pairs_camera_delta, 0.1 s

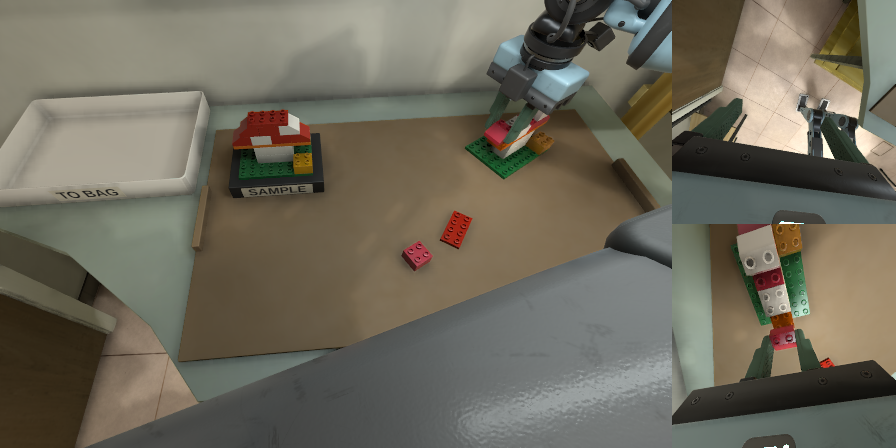R 275 -159 523, -1 52 85, 55 71 -43, 30. L -421 172 266, 0 53 85, 94 -29 18, 110. Base. Head -20 58. Camera 453, 0 -53 -85

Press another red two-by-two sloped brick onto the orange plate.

R: position x=+8 y=+0 z=+5 rotation rx=+0.0 ry=-0.4 rz=-0.6 grip=-30 | L: position x=+0 y=+0 z=+0 | base forward=+0 left=+0 turn_left=+0.0
